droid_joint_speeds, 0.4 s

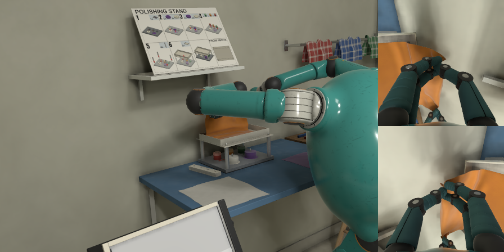R joints 116 49 -88 102 37 -72 -86, 675 -56 252, 88 1 -48, -48 -1 -88, 0, tips 0 3 143, 12 15 146, -12 8 146. L joints 101 60 -71 109 -147 73 81, 672 136 253, 88 0 -48, 48 -1 88, 0, tips 0 -7 141, 12 -6 144, -12 -2 143. Torso joints 425. Base. Camera -725 1092 558, 84 -50 -21, -52 -85 -7

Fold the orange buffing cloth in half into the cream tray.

[-0.01, -0.07, -0.04, -0.21, 0.20, 0.14, -0.13, 1.00, 0.000, 0.000, 0.000, 0.000, 0.000, 0.000, 0.000, 0.000, 0.000, -0.01, -0.08, -0.01, -0.21, 0.18, -0.08, -0.14, 1.00, 0.000, 0.000, 0.000, 0.000, 0.000, 0.000, 0.000, 0.000, 0.000, 0.001, 0.000, 0.000, 0.000]
